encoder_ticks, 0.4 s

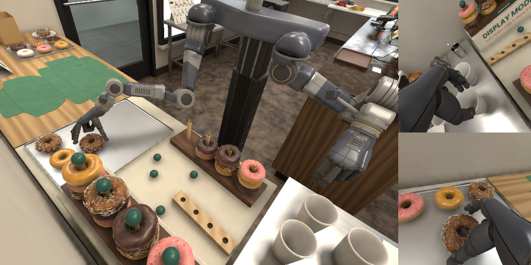R joints -19 41 50 77 -9 -63 14, 652 -272 37, 30 40 -87, 79 -62 -1, 96, tips 16 -12 123, 23 106 124, 6 106 125, -10 40 66, -22 39 60. L joints 98 76 -53 100 84 -91 -5, 375 485 258, 0 0 -100, -100 0 0, 39, tips 15 -20 125, 24 -74 125, 6 -74 125, -10 -40 66, -21 -39 59. Torso joints 581. Base. Camera 868 415 689, -60 -42 -68, -64 76 9
1835,2509,2619,2921,1943,1335,2209,96,16,-12,123,23,106,124,6,106,125,-10,40,66,-22,39,60,3166,2917,1441,3183,3008,1016,1990,39,15,-20,125,24,-74,125,6,-74,125,-10,-40,66,-21,-39,59,581,0,0,2048

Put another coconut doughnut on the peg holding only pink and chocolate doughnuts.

1835,2500,2622,2907,1949,1356,2207,96,16,-12,124,23,105,124,6,106,125,-10,40,66,-21,40,60,3166,2917,1441,3183,3009,1016,1990,39,15,-20,125,24,-74,125,6,-74,125,-10,-40,66,-22,-39,59,581,0,0,2048
